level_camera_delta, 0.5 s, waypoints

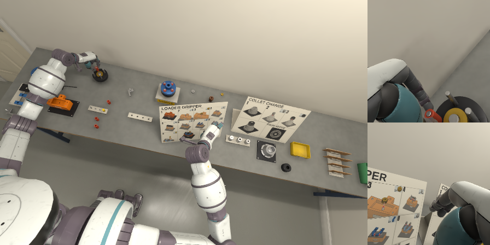R 253 923 291, 23 94 26, 63 -35 69, 119, tips 21 -14 152, 30 130 154, 6 130 155. L -516 1079 811, 4 99 10, -55 11 -83, 5, tips 22 -40 154, 24 -74 155, 9 -56 79. Base. Camera 1169, 10 93 35, 99 -11 0

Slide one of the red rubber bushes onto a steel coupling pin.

Rt500500500i500500500m500500500 L500509500500500500495t502489497i500511497m500500500 B500500500
